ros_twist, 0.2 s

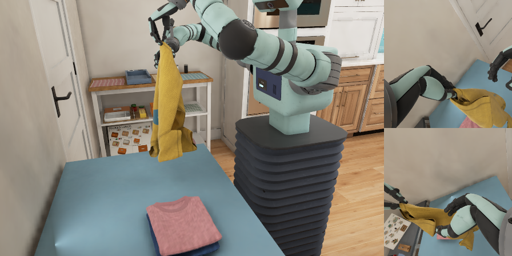R 463 -75 453, -11 98 -19, 87 0 -49, 35, tips 13 15 104, 18 63 105, 4 63 105. L 495 16 523, 1 0 -100, -100 9 -1, 0, tips 13 -32 106, 18 -41 105, 4 -39 105. Base. Camera 616 885 588, -22 -90 -39, -97 25 -2

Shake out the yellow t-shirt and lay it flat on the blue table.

right_twist: {linear: {x: -0.009, y: 0.063, z: 0.000}, angular: {x: 0.00, y: 0.00, z: 0.00}}
right_gripper: {position: 0.036}
right_thumb: {thumb_x: 0.000, thumb_y: 0.000, thumb_z: 0.000}
right_index: {index_x: 0.000, index_y: 0.000, index_z: 0.000}
right_middle: {middle_x: 0.000, middle_y: 0.000, middle_z: 0.000}
left_twist: {linear: {x: 0.000, y: 0.000, z: 0.000}, angular: {x: 0.00, y: 0.00, z: 0.00}}
left_gripper: {position: 0.000}
left_thumb: {thumb_x: 0.000, thumb_y: 0.000, thumb_z: 0.000}
left_index: {index_x: 0.000, index_y: 0.000, index_z: 0.000}
left_middle: {middle_x: 0.000, middle_y: 0.000, middle_z: 0.000}
cmd_vel: {linear: {x: 0.000, y: 0.000}, angular: {z: 0.00}}
